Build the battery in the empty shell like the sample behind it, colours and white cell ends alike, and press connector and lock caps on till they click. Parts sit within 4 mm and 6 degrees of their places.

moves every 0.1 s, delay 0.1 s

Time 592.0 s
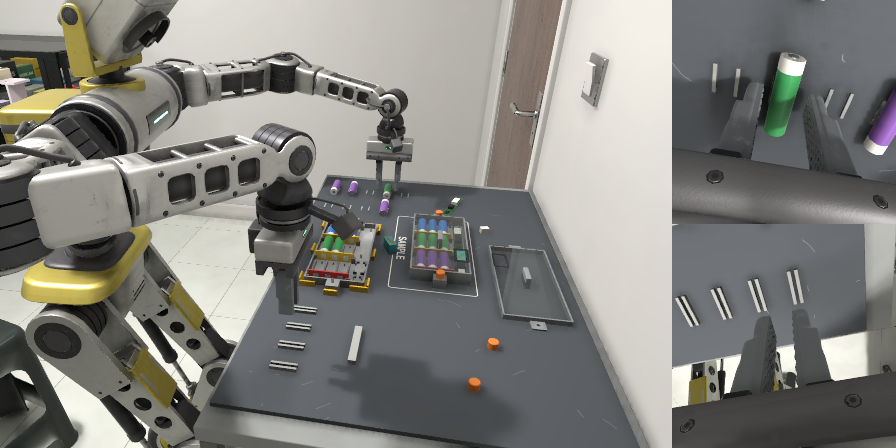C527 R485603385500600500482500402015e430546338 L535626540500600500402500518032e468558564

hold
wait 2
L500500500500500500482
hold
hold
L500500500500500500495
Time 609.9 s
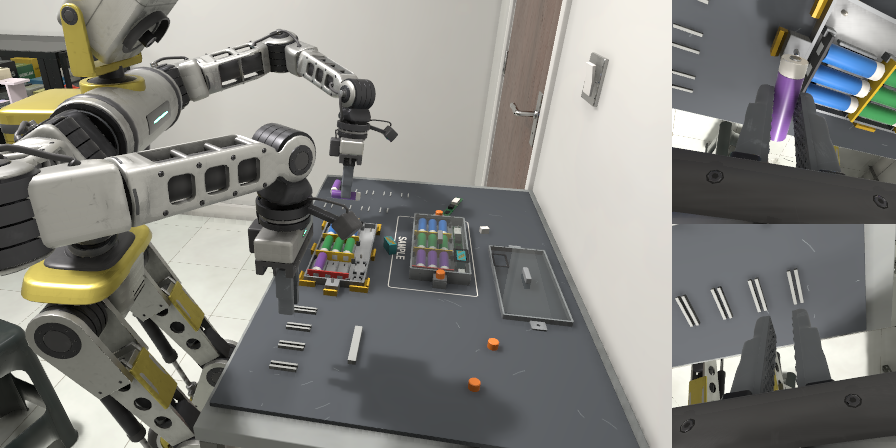C527 R485603385500600500482500402015e430546338 L506611493488599489481487403017e471544557

L491499450497547504500
L492501451498547505500
L493502451498547505500
L493502452499547505500
L493502453500547505500
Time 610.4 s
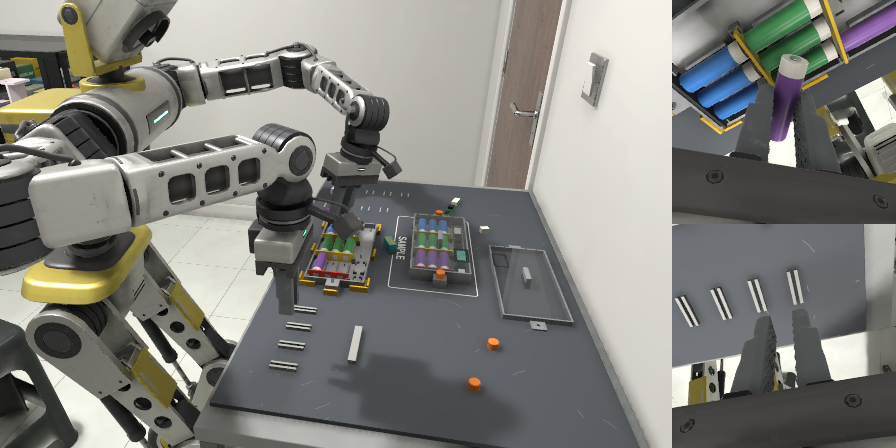C527 R485603385500600500482500402015e430546338 L502611466473596503414478454017e482549527

L494505456501544504500
L495509462501538503500
L496511472501528502500
L498512485501516501500
L500509494500507500500
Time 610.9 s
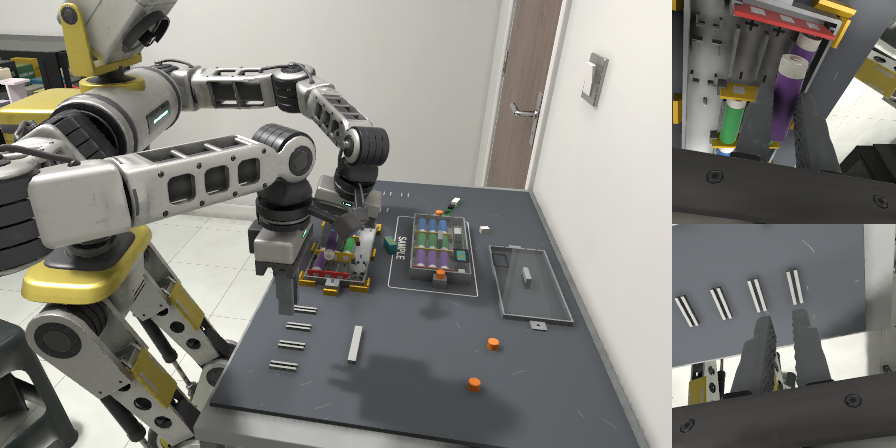C527 R485603385500600500482500402015e430546338 L499616448475594522404473511017e480554500

hold
L500501500
hold
hold
L501504501500499500500
L501508501499499500500
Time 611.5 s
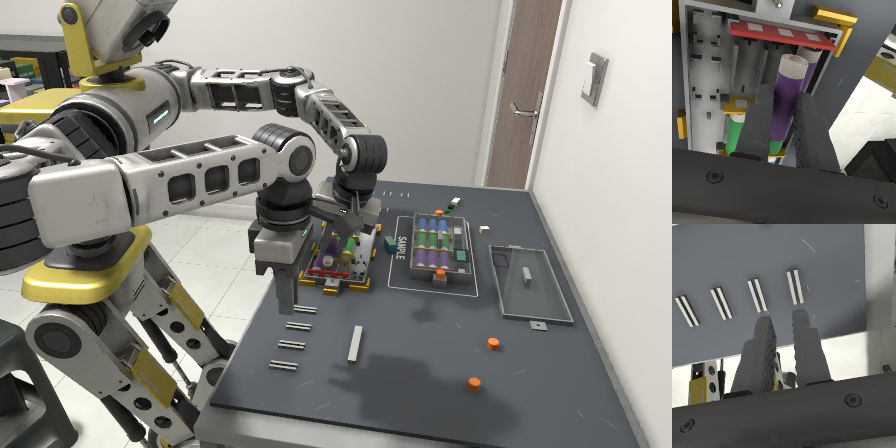C527 R485603385500600500482500402015e430546338 L499617447476595522405473513017e480555499

L500510499499499500500
L500509498499499500500
L500508499495500501500
L500507500490500501500
L500505501489500502500
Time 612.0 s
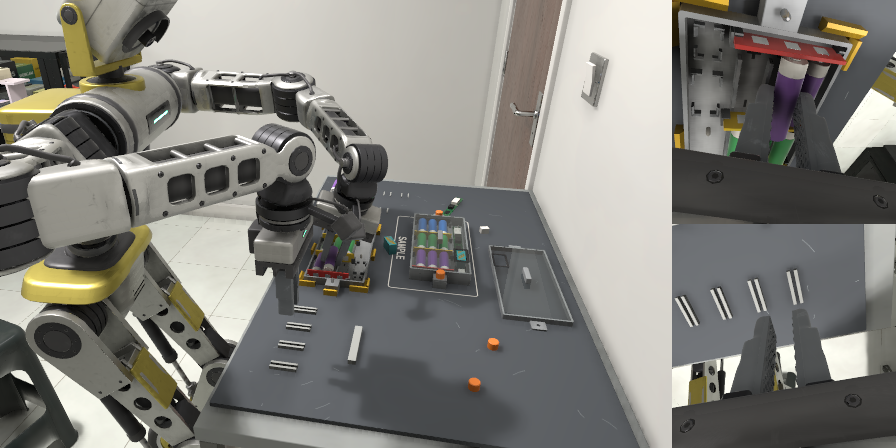C527 R485603385500600500482501402015e430546338 L499622447475595516405473513017e481558504

L500504501490500502500
L500502500494500501500
hold
hold
hold
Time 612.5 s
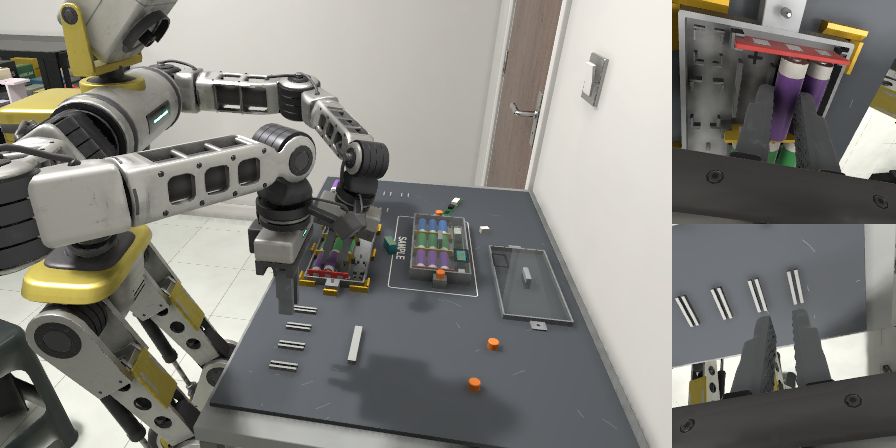C527 R485603385500600500482500402015e430546338 L499624447473596504405473517017e482560509

L500500500500500500510
L500500500500500500505
hold
hold
L501497500
L501490500
